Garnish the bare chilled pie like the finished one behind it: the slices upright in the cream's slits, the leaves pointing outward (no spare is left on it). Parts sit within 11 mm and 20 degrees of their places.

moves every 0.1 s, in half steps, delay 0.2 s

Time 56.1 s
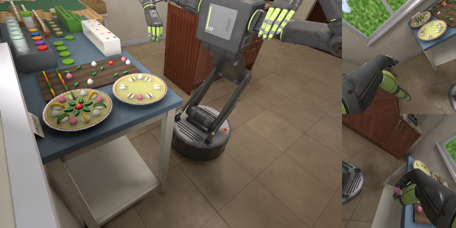C542 R489594496501600499545499410017t515529624i521561625m504561625r488556621l472558610e472549592 L592549417500600500569500573096t515512623i521394624m504394625r487393622l472396602e663550413

B501500500
B507500500
R498498500 B519500500
B532501501
B542501501
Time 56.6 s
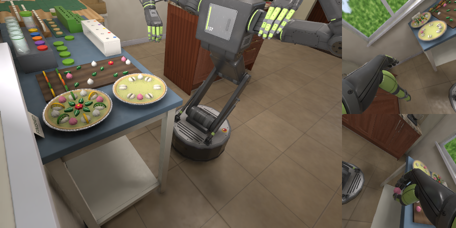C542 R488593495500600498545498410017t515529624i521561625m504561625r488556621l472558610e471549591 L591549417499600500569501573096t515512623i521394624m504394625r487393622l472396602e662550412

B550501501
B556501500
B558501500
B557501501
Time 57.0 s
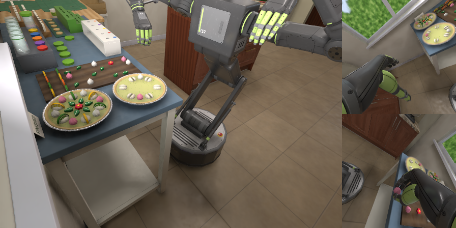C542 R474594479501600499545499411017t515529624i521561625m504561625r488556621l472558610e459549578 L577549401500600500568500573096t515512623i521394624m504394625r487393622l472396602e650550399

B554501501
B548501501
Rt501508498m501497499 B540501500
B530501500
